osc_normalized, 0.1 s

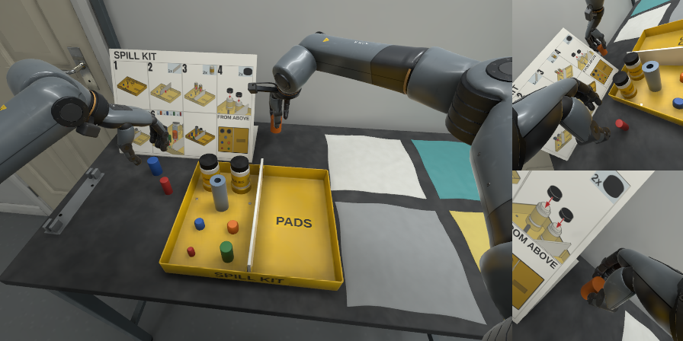R 733 -201 98, 0 0 -100, 98 -18 0, 27, tips 17 25 123, 25 68 124, 6 68 124, -14 63 121. L 595 141 146, 0 0 -100, -65 76 0, 47, tips 17 -15 123, 26 -78 125, 6 -78 124, -15 -79 121. Base. Head -11 46. Camera 130 -16 519, 68 -14 -72, -20 -98 0

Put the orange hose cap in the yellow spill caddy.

[-0.088, -0.018, 0.052, 0.000, 0.000, 0.000, 0.75, 0.000, 0.011, 0.000, 0.000, 0.000, 0.000, 0.000, 0.000, 0.000, 0.000, 0.000, 0.000, 0.000, 0.000, 0.000, 0.000, 0.000, 0.000, 0.02, 0.000, 0.000, 0.000, 0.000, 0.000, 0.000, 0.000, 0.000, 0.000, 0.000, 0.000, 0.000, 0.000, 0.000, 0.000, 0.000, 0.000]
